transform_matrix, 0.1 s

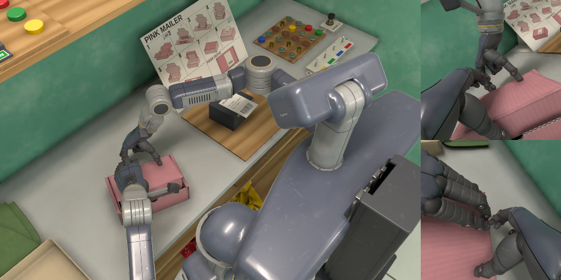R 534 81 82, -33 3 -94, 79 56 -25, 83, tips 14 -5 124, 24 93 125, 6 93 125, -10 40 66, -21 39 59. L 478 136 107, 28 -32 -91, -85 35 -39, 96, tips 16 13 122, 21 -106 124, 4 -106 125, -12 -107 122, -28 -104 102. Base. Camera -130 490 1117, 43 -46 -78, -74 -68 -1
right matrix: -0.521 0.787 -0.329 0.534 0.827 0.561 0.034 0.081 0.212 -0.254 -0.944 0.082; gripper: 0.083; thumb: 0.014 -0.005 0.124; index: 0.024 0.093 0.125; middle: 0.006 0.093 0.125; ring: -0.010 0.040 0.066; little: -0.021 0.039 0.059
left matrix: -0.438 -0.854 0.281 0.478 -0.882 0.348 -0.317 0.136 0.172 -0.387 -0.906 0.107; gripper: 0.096; thumb: 0.016 0.013 0.122; index: 0.021 -0.106 0.124; middle: 0.004 -0.106 0.125; ring: -0.012 -0.107 0.122; little: -0.028 -0.104 0.102
base: 0.000 0.000 0.000

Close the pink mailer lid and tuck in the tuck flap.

right matrix: -0.518 0.808 -0.281 0.531 0.826 0.558 0.084 0.082 0.224 -0.188 -0.956 0.074; gripper: 0.064; thumb: 0.015 0.010 0.126; index: 0.024 0.087 0.126; middle: 0.006 0.087 0.125; ring: -0.010 0.040 0.063; little: -0.020 0.040 0.057
left matrix: -0.438 -0.854 0.281 0.465 -0.882 0.348 -0.317 0.138 0.173 -0.387 -0.906 0.113; thumb: 0.017 0.007 0.124; middle: 0.003 -0.106 0.125; little: -0.029 -0.105 0.103
